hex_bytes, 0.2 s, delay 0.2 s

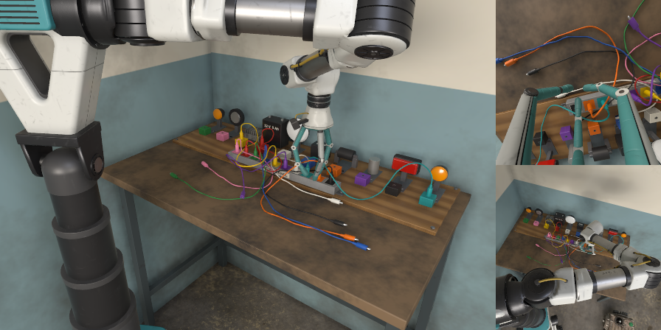R 179 518 955, 0 100 1, -12 -1 99, 24, tips 0 -18 200, 16 9 199, -16 9 200. Base. Camera 608, -1 46 89, 100 1 0

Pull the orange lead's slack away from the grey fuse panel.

82F83A8437F78089C8DCE800800800800800800800800800800800800
